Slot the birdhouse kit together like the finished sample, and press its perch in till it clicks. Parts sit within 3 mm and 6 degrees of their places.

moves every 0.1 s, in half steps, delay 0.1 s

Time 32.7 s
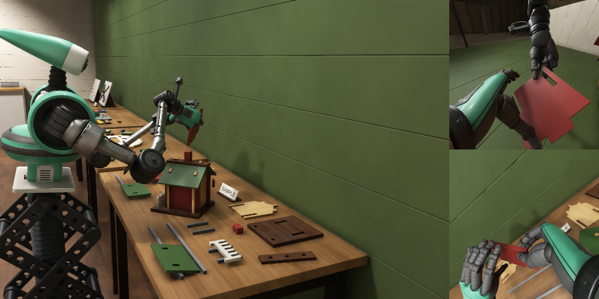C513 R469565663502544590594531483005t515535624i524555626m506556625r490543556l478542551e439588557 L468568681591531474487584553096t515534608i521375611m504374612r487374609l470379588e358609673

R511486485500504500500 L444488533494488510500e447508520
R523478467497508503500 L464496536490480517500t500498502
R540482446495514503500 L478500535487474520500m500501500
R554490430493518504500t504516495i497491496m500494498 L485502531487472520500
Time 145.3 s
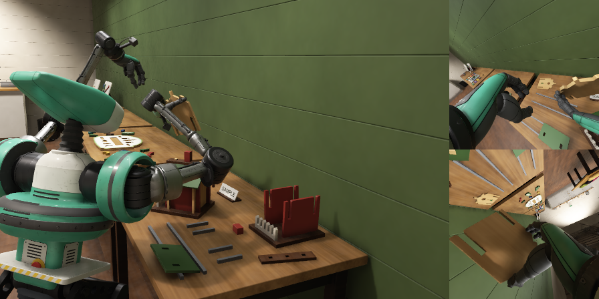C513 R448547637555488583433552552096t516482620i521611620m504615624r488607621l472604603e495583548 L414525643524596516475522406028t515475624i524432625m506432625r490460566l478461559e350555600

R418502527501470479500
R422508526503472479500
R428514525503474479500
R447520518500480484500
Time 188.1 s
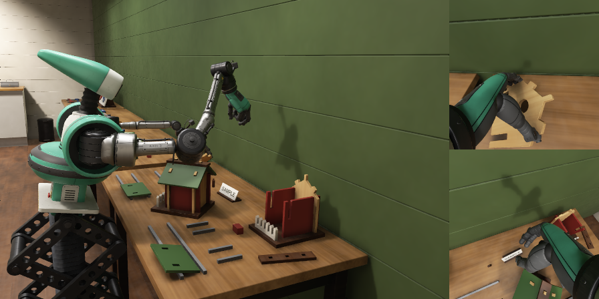C513 R513557627480584551591535477027t515525624i524568625m506568625r490540566l479539560e475569554 L473626740533585459434490426096t516523617i521389621m504386623r487382614l472396602e362581711

L480474526471500476500e486502502
L480476526471500476500
L478478526470500479500
L478484526470500479500
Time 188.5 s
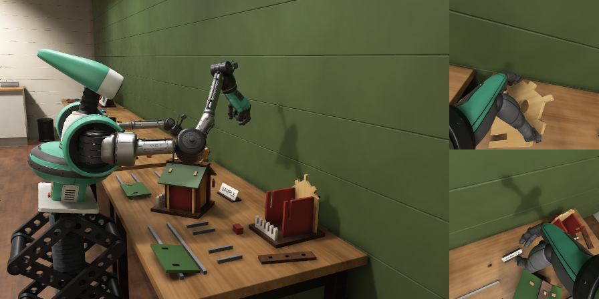C513 R513557627480584551591535477027t515525624i524568625m506568625r490540566l479539560e475569554 L469620745546567442432485429096t516523617i521389621m504386623r487382614l472396602e358582711

L480482526472500480500
L488468511482500488500
L500452492495500495500
L515444461
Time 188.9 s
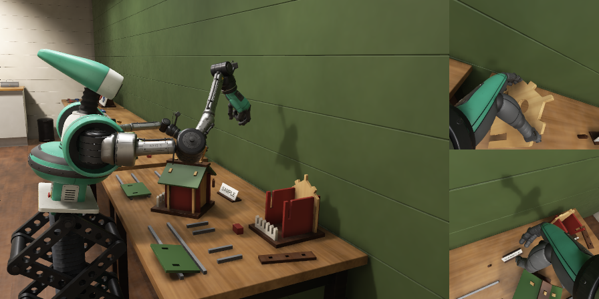C513 R513557628480584551591535477027t515525624i524568625m506568625r490540566l479539560e475569554 L466614749553551432430482431096t515523617i521389621m504386623r487382614l472396602e359584710

L524442434501498498500
L530448416503494495500
L532456409505492495500
L533462405506490492500e474474503
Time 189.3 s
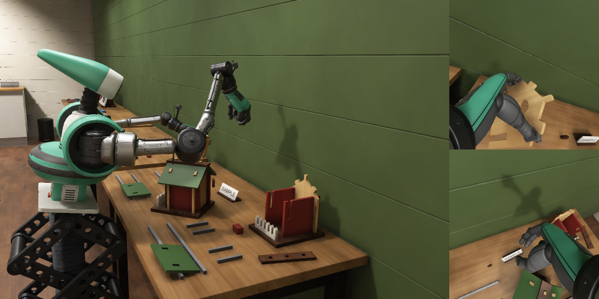C513 R513557627480584551591535477027t515525624i524568625m506568625r490540566l479539560e475569554 L472603734556552435431485429096t515523617i521389621m504386623r487382614l472396602e352581711

L533464405506490492500
L533468403506490492500t498491503i500511504m500517504r500501500
L535470402506488492500
L534472400506488490500
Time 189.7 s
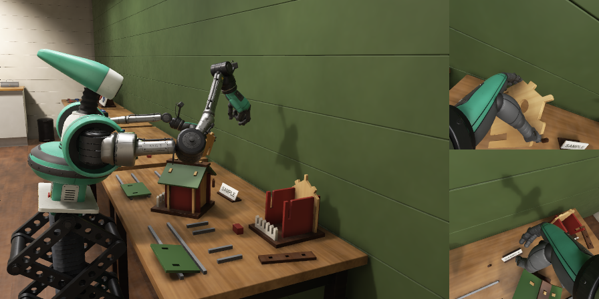C513 R513557627480584551591535477027t515525624i524568625m506568625r490540566l479539560e475569554 L480596714564552443437493423096t515523617i521389621m504386623r487382614l472396602e349576712

L534472400506488490500
L537474402506488490500
L537476402506486490500
L535476402508486490500
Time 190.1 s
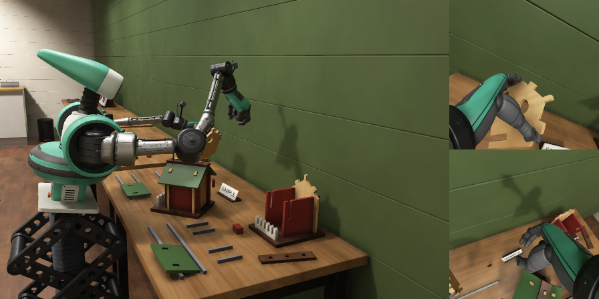C513 R513557627481584551591535477027t515525624i524568625m506568625r490540566l479539560e475569554 L488590693572549451444501417096t515524617i521389621m504386624r487383614l472396602e355578712

L535476404507486488500e575530485
L537478404507486488500e585528478
L537478402510486489500e594526472
L536478400510486489500e598526462
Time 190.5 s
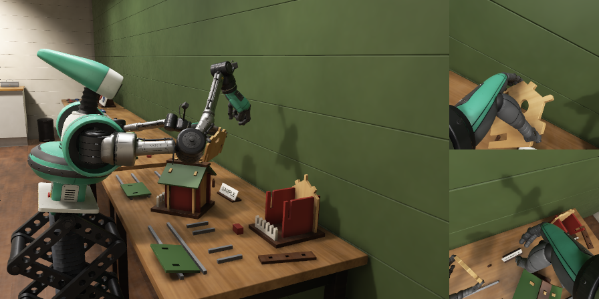C513 R513557627481584551591535477027t515525624i524568625m506568625r490540566l479539560e475569554 L496585672581545462453510412096t516524617i521389621m504386624r487383614l472396602e370585709

L534480400508486490500e599522452
L533480405507486488500e597516442
L530484410508486490500e590510440
L525488429506490492500e569504449
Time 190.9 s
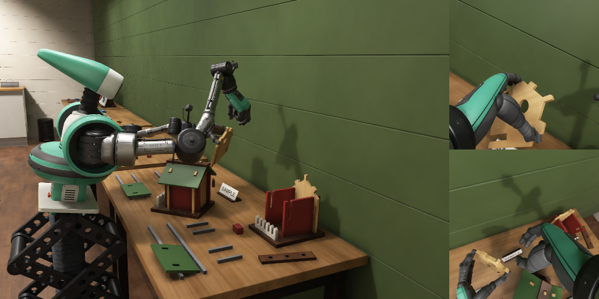C513 R513557627481584551591535477027t515525624i524568625m506568625r490540566l479539560e475569554 L504581652588540474464519408096t516524617i521389621m503386624r487383614l472396602e391590699

L517492452505494495500
L509496477
hold
L498498500500500500500t497490503i501512503r500499500
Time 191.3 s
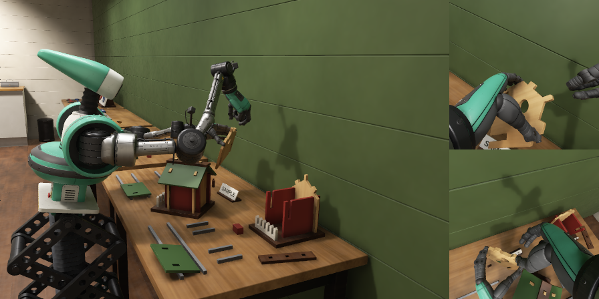C513 R513557627480584551591535477027t515525624i524568625m506568625r490540566l479539560e475569554 L508579643590538479469523408096t516524617i521389621m503386624r487383614l472396602e402590691

hold
hold
hold
hold
R490518509498504500500e500502494
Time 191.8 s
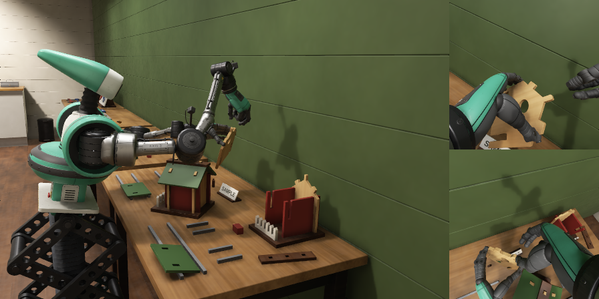C513 R513557627480584551591535477027t515525624i524568625m506568625r490540566l479539560e475569554 L508579643590538479469523408096t515524617i522390621m504386624r487382614l472396602e402590691

R482536519497506503500e501506489
R481544523e502510491
R484544525498504500500e501510489
R488542524e501506489
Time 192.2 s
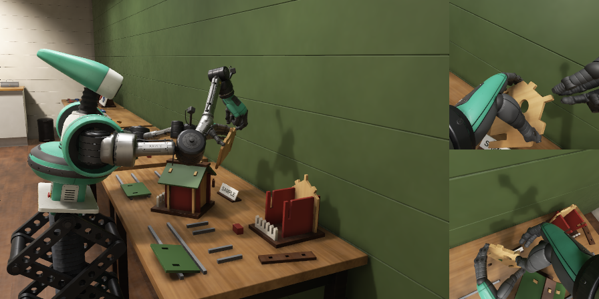C513 R510564631481584551590536474027t515525624i524568625m506568625r490540566l479539560e475570552 L507579643590538479469523408096t515524617i522390621m504386624r487382614l472396602e402590691

R490540523e501502489
R491536521e501498489
R492530518e501496489
R495518512e501500496
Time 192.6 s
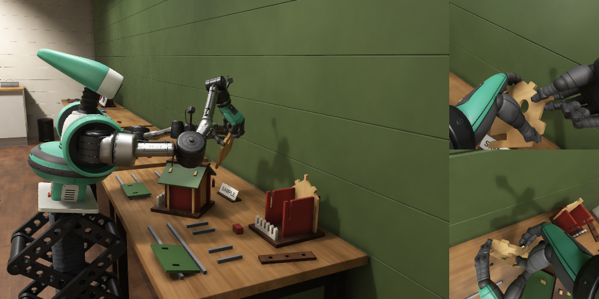C513 R508573636482584550589536473027t515525624i524568625m506568625r490540566l479539560e475571550 L507579643590538479469523408096t515524617i522390621m504386624r487382614l472396602e402590691

Re501500498
hold
R500498498 Lt498490503i499512504m501516503
Rt500503500i500498500m500498500
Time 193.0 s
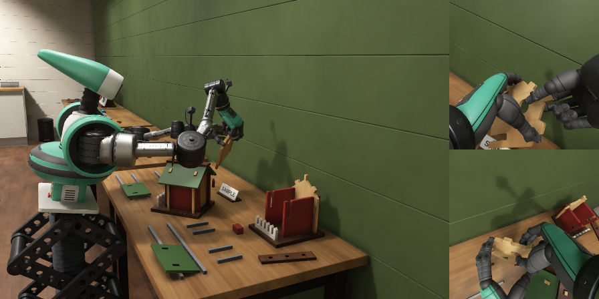C513 R508575637482584550589536473027t515525624i524568625m506568625r490540566l479539560e476571549 L508579643590538479469523408096t515524617i522390621m504386624r487382614l472396602e402591691

Rt500505500i500496500m500496500
Ri500495500
Rt500504500i500495500m500496500
Rt500504500i500495500m500496500
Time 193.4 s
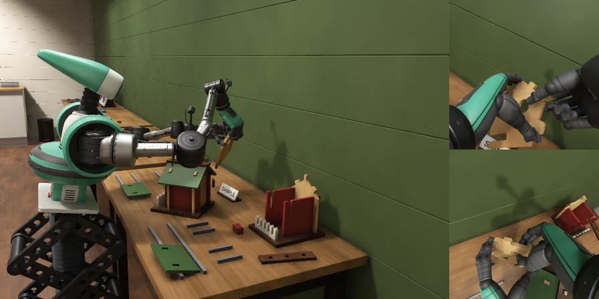C513 R507575637482584550589536473020t515529624i524565625m506565625r490540566l479539560e476571549 L507579643590538479469523408096t516523617i522389621m504386624r487382614l472396602e402590691

Rt500504500i500495500m500496500
Rt500504500i500495500m500496500
Rt500504500i500495500m500496500
Rt500504500i500495500m500496500
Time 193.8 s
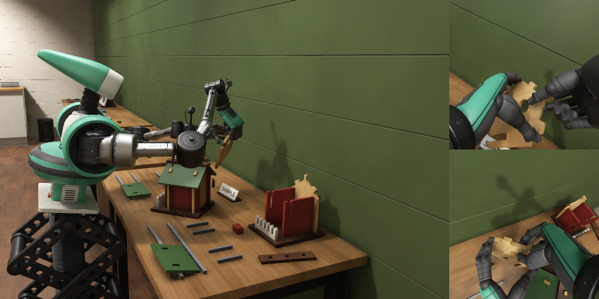C513 R508575637482584550589536473010t515534624i524559625m506560625r490540566l479539560e476571549 L507579643590538479469523408096t516523617i522389621m504386624r487382614l472396602e402591691

Rt499500500i500500499m500496500
Rt500501499i500498499m501500500
Rt500509497i499495498m500498498r500500499l500500499
Rt501517495i498491498m499494497r500500497l501500497
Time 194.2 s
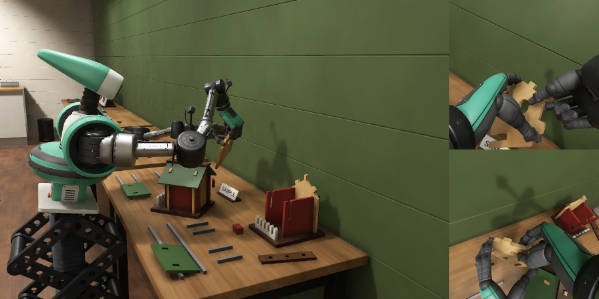C513 R508575637482584550589536473008t515535624i524557625m507558625r490540566l479539560e476571549 L507579643590538479469523408096t516523617i522389621m504386624r487382614l472396602e402591691

Rt502521492i497489496m499491495
Rt502519493m499491496r500500497l501501497
Rt502519493i498488496r500500497l501501497
hold
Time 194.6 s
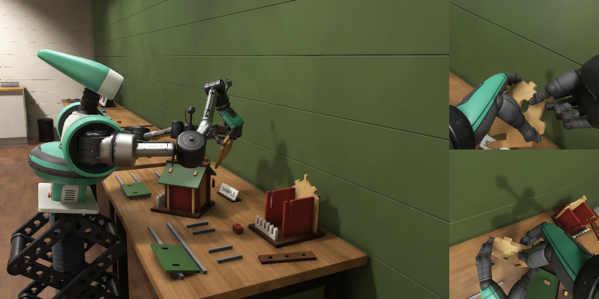C513 R508575637482584550589536473005t515537624i523557626m506557625r490540563l479539557e476571549 L507579643590538479469523408096t516523617i522389621m504386624r487382614l472396602e402591691

Rr500500497l500500498
Rr500501497l500500498
Lt502493503i499510503m501512502l500501501
Rr500501497l500501498 Lt499498501i500503501m500504501l500500501
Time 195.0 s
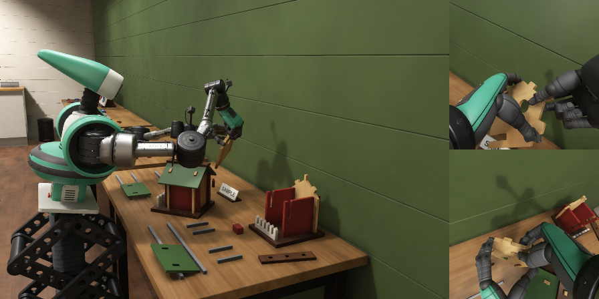C513 R508575637482584550589536473005t515537624i524556626m506557625r490540559l479540554e476571549 L507579643590538479469523408096t516523617i522389621m504386624r487382614l472396602e402591691

Lt500500499i500499500m500499500r500499500l500499500
Lt498501499i500499499m500498499r500498499l500498498
Rr500501499l500501499 Lt498502499i500498499m500498499r500497498l500496497
Lt498502498i500498498m500498498r500497497
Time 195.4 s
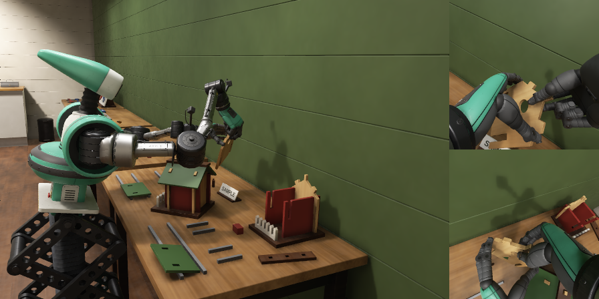C513 R508575637482584550589536473005t515537624i524556626m506557625r490541557l478541552e476571549 L507579643590538479469523408096t516525616i521388620m504384623r487380614l472396602e402591691

Lt499504496i500494496m500494495r500494495l500492495
Rr499502499 Lt497507494i500491493m500491491r500491493l499489492
Lt499507493m500493493r500494495l499490492
Lt500503497m500497496r500498499l499493494
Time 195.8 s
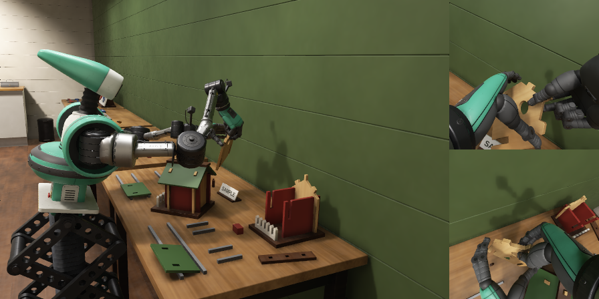C513 R508575637482585550589536473005t515537624i524556626m506557625r490543556l478542551e476571549 L507579643590538479469523408096t514531611i521380615m503377616r487373607l472385595e402590691

Lt502499501r500502502
Lt501496504m501501500r500504503
Lt501497503r500504503
Lt500498502l500499499
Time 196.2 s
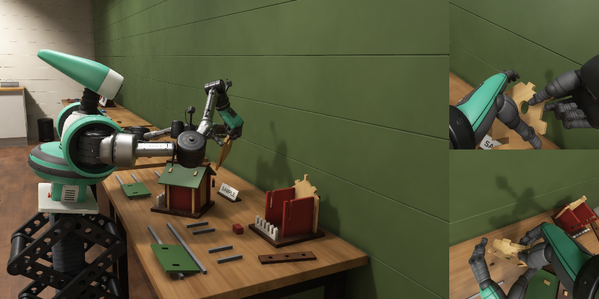C513 R508575637482585550589536473005t515537624i524556626m506557625r489543556l478542551e476571549 L507579643590538479469523408096t515531612i521378613m504376614r487374609l471381591e402590691

L496498501
L483492504
L465484507
L446478514
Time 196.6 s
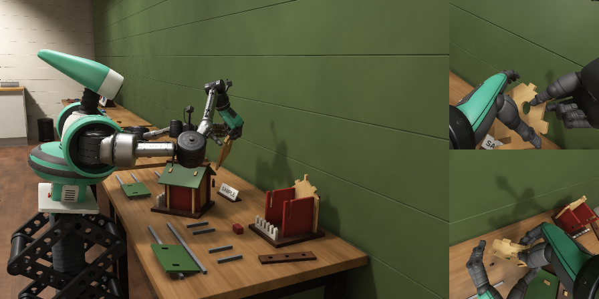C513 R508575637482584550589536473005t515537624i524556626m506557625r489543556l478542551e476571549 L505578644590538479469523408096t515530613i521378613m504376614r487376610l471381590e401590691

R499498496500498500500 L436474523502500501500e460486535
R508492482497494497500 L439476543512504505500e442474548
R519486462494488493500 L446480563521508511500e425468554
R528482441491480490500t503520492i497489495m500493497 L456488571527510516500e418468552
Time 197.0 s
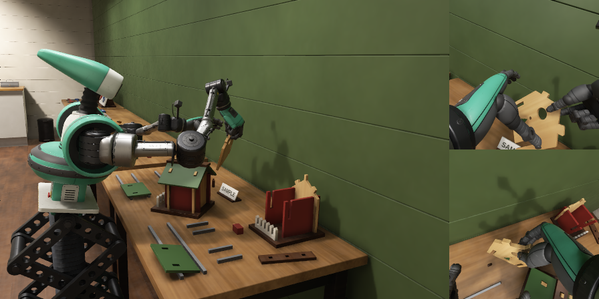C513 R509574634481586548591534475005t515537624i524556626m506557625r489543556l478542551e476570548 L492573651589542480467527410096t515530613i521378613m504376614r487376610l471381590e392588699

R534476425489474488500 L466490569529512515500e422466541
R538474416486472487500 L473492565529512515500e424466534
R542474413486472485500 L477494562529512517500
R542476413486472485500 L479494561529510517500
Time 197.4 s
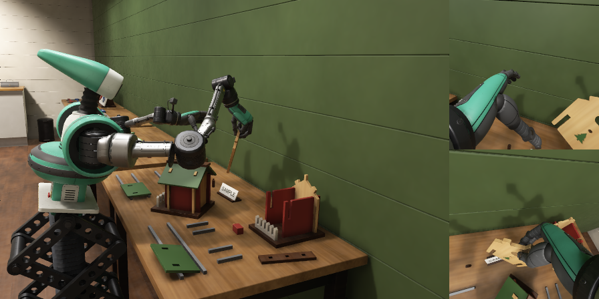C513 R517570618481591536597524490004t515537624i523556626m506557625r489543556l478542551e476568537 L485572666581556483455541420096t515530613i521378613m504376614r487376610l471381590e375581708

R540476413486472485500 L481496561529510515500
R542478413486472485500 L481496561529512515500
R541478411486470485500 L482498558529512515500
R539480411486472487500 L483496556529510515500
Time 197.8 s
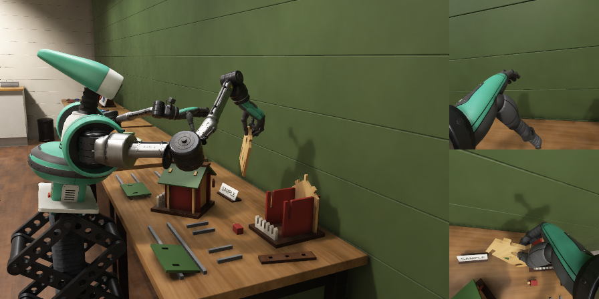C513 R526566599485596523599513509004t515537624i523556626m506557625r489543556l478542551e475567526 L480572679572569490443550435096t515530613i521378613m504376614r487376610l471381590e362575712

R541482411486472487500e486488452 L486498549526510514500
R541484411486472485500 L490500540521508511500
R541484409488474485500 L492498527514506507500
R541490409488476487500 L495498514507502504500
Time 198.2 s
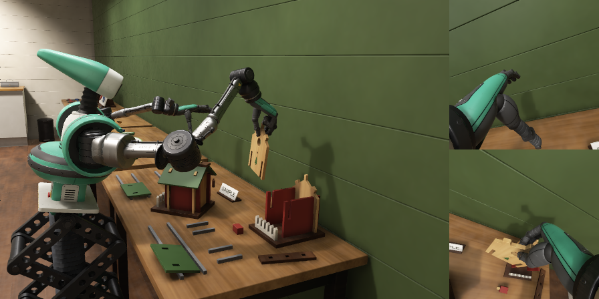C513 R536562579492599510595505529004t515537624i523556626m506557625r489543556l478542551e472564516 L477572689565576498434555448096t515530613i521378613m504376614r487376610l471381590e355572712

R541494411489476488500 L499498504502500501500
R540502413489480490500
R536510423491484490500
R525520444
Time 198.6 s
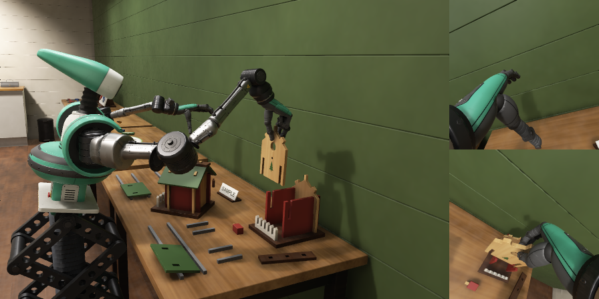C513 R545562559498600502590501544004t515537624i523556626m506557625r489543556l478542551e470564510 L477572691564577499433555450096t515530613i521378613m504376614r487376610l471381590e354571712

R513524470
R503516489
hold
hold
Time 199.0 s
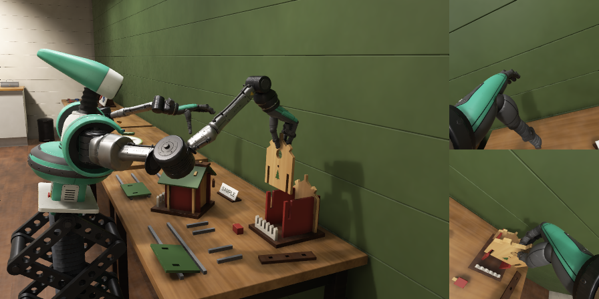C513 R548566553500600500589500546004t515537624i523556626m506557625r489543556l478542551e468566506 L477572691564577499433555450096t515530613i521378613m504376614r487376610l471381590e354571712

hold
R500498500
hold
R500498500500498500500
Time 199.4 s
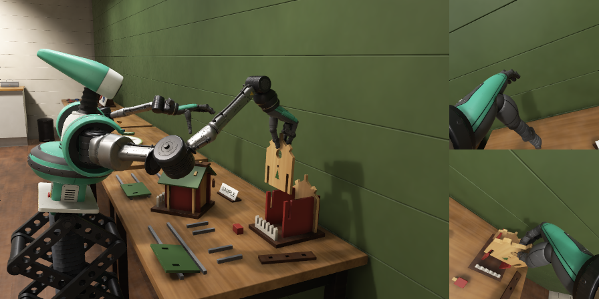C513 R548566553500600500589500546004t515537624i523556626m506557625r489543556l478542551e468566506 L477572691564577499433555450096t515530613i521378613m504376614r487376610l471381590e354571712

hold
hold
R501510504500502498500
R503524505499504496500t504519493m499491496
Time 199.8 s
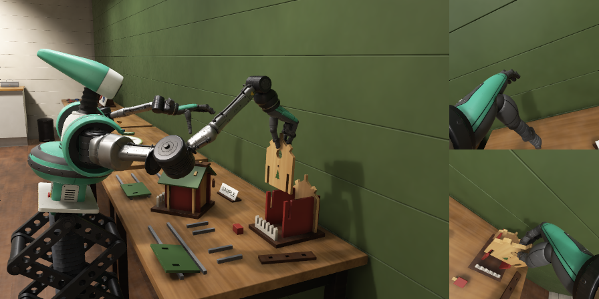C513 R548566554500600500588500547004t515537624i523556626m506557625r489543556l478542551e468566506 L477572691564577499433555450096t515530613i521378613m504376614r487376610l471381590e354571712

R503526503499504496500
R500520502
R500518502
R500518500
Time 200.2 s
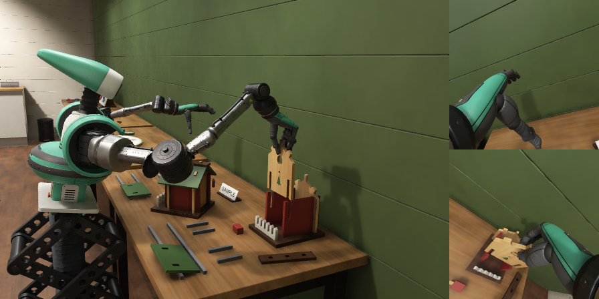C513 R549572554502600500589498545004t515537624i523556626m506557625r489543556l478542551e467569504 L477572691564577499433555450096t515530613i521378613m504376614r487376610l471381590e354571712

R500524500
R500530500e490508484
R500540500e489508482
R500544498
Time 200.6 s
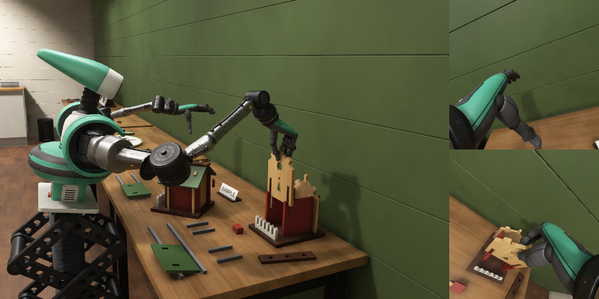C513 R549578555502600500589498545004t515537624i523556626m506556625r489543556l478542551e466571502 L477572691564577499433555450096t515530613i521378613m504376614r487376610l471381590e354571712

R500542500
R500534500
R498518500
hold
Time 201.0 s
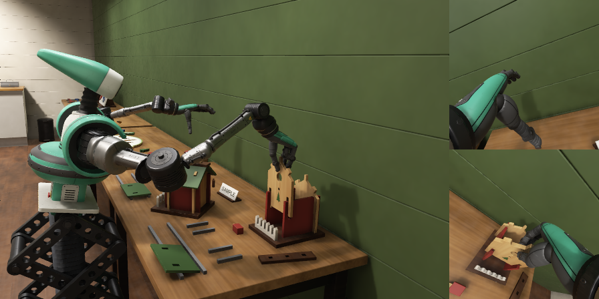C513 R549587554502600500589498545004t515537624i523556626m506556625r489543556l478542551e464573499 L477572691564577499433555450096t515530613i521378613m504376614r487376610l471381590e354571712

hold
R500498500
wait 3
R500502500502498500500
R502504501502494501500
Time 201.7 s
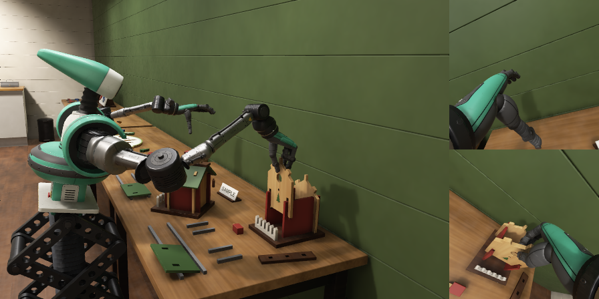C513 R549587555502600500589498545004t516537624i523556626m506556625r489543556l478542551e464574498 L477572691564577499433555450096t515530613i521378613m504376614r487376610l471381590e354571712

R502506500
R500504500t502519493m500493497
R500504500
R500504500
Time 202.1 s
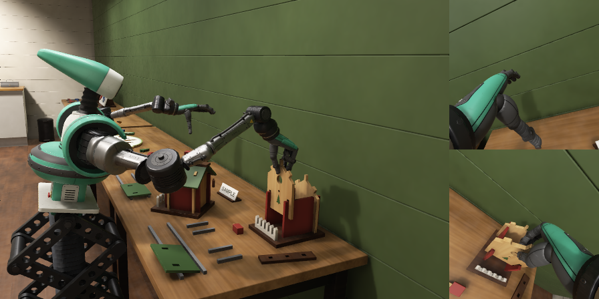C513 R549588555501600501588498547005t515537624i523556626m506557625r489543556l478542551e464574499 L477572691564577499433555450096t515530613i521378613m504376614r487376610l471381590e354571712

R498506500
R498506499
R500506498
R500506500
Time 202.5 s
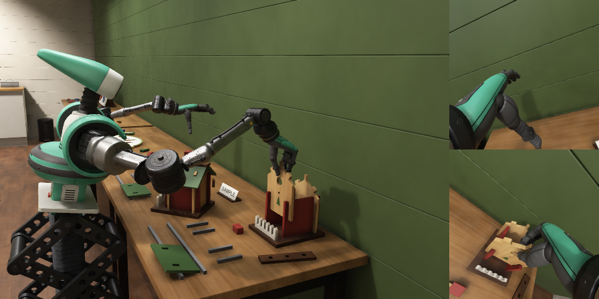C513 R549590555502600501588498547005t515537624i523556626m506557625r489543556l478542551e463574498 L477572691564577499433555450096t515530613i521378613m504376614r487376610l471381590e354571712

hold
R498502500
hold
hold
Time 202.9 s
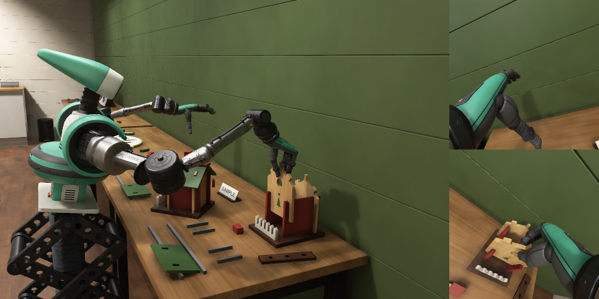C513 R549591555501600501588498547005t515537624i523556626m506557625r489543556l478542551e463575498 L477572691564577499433555450096t515530613i521378613m504376614r487376610l471381590e354571712

R500514500
R500530500
R500540500
R500542500
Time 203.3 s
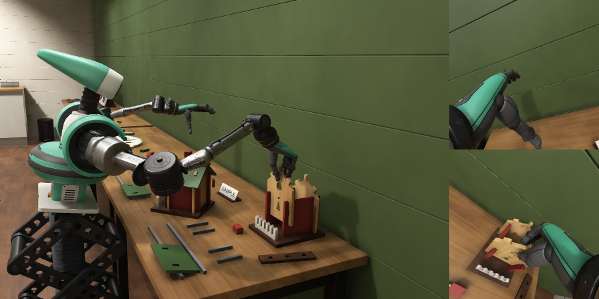C513 R549595555501600501588498547005t515537624i523556626m506557625r489543556l478542551e462576497 L477572691564577499433555450096t515530613i521378613m504376614r487376610l471381590e354571712

R500538500
R500528498
R500520498
R500514500i498489496m500492496
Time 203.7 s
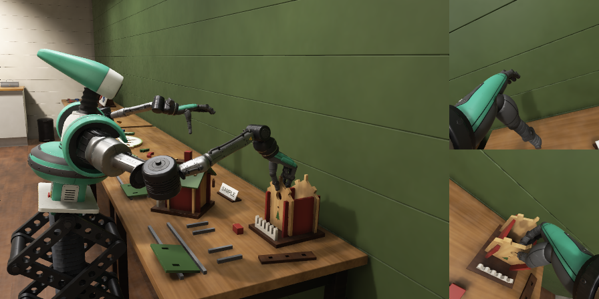C513 R549603555501600501588498547005t515537624i523556626m506557625r489543556l478542551e461578496 L477572691564577499433555450096t515530613i521378613m504376614r487376610l471381590e354571712

R498508500
hold
hold
R500498500
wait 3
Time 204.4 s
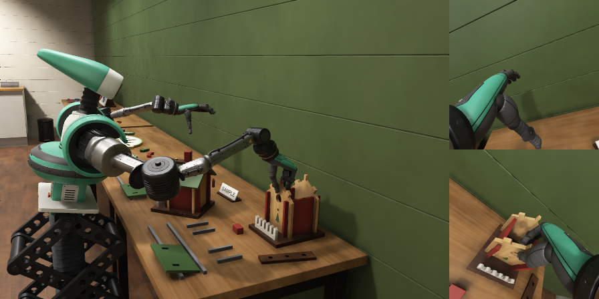C513 R549605555501600501588498547005t515536624i523557626m506557625r489543556l478542551e461579495 L477572691564577499433555450096t515530613i521378613m504376614r487376610l471381590e354571712

Rt501510497i499495498m499496498
Rt501500500i500499500m500499500
Rt500499500i500501500m500501500
Rt500499500i500502500m500502500
Rt500499500i500502500m500502500
Rt500498500i500503500m500503500
Rt500492500i500508500m500508500r500498504l501498502
Rt500493500m500507500r500499503l500499503
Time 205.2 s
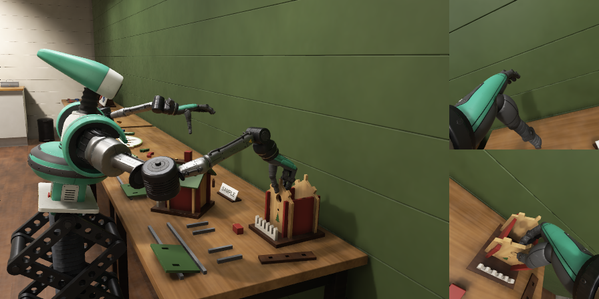C513 R549605555501600501588498547010t515534625i524559626m507560625r489543556l478542551e461578495 L477572691564577499433555450096t515530613i521378613m504376614r487376610l471381590e354571712

Rr500498507l501498506
Rr500500504
Rr500500504l500500503
Rr500500502l500500502
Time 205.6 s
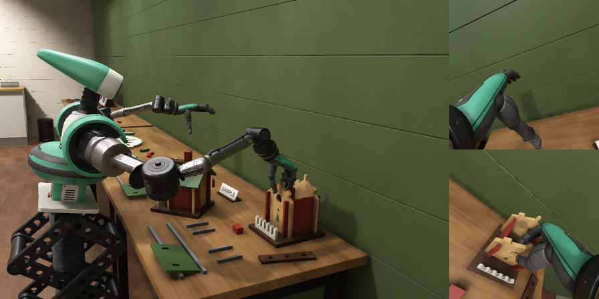C513 R549605555501600501588498547024t515527625i524567626m507566625r490541562l479539557e461578495 L477572691564577499433555450096t515530613i521378613m504376614r487376610l471381590e354571712

Rr500500502
hold
Rr500500501l501500501
Rr500499501
R500492500
R500478500r500499501
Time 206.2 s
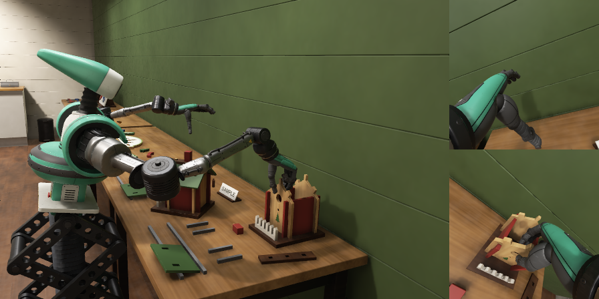C513 R549605555501600501588498547024t515527625i524567626m507566625r490541565l479539559e461578495 L477572691564577499433555450096t515530613i521378613m504376614r487376610l471381590e354571712

R498462500
R498452500
R497442503
R490436511500498498500
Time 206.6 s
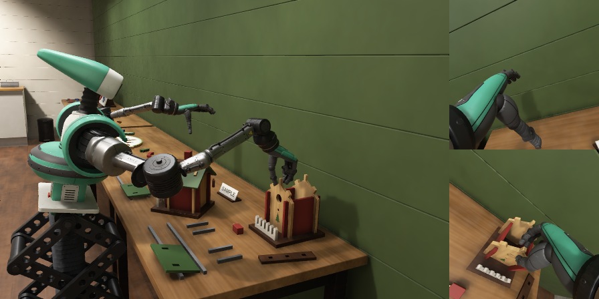C513 R549596555501600501588498547024t515527625i524567626m507566625r490540566l479539559e462577497 L477572691564577499433555450096t515530613i521378613m504376614r487376610l471381590e354571712

R478434528504498493500e502482500
R464438546512496482500
R456448555516496473500
R453458558517496471500
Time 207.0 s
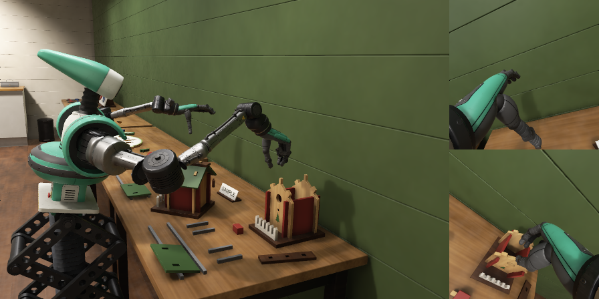C513 R544583562511599507586487549024t515527625i524567626m507566625r490540566l479539559e462574496 L477572691564577499433555450096t515530613i521378613m504376614r487376610l471381590e354572712

R454468555517494471500 L500500498
R458472554517494471500
R460476552518494473500
R461480549518494473500
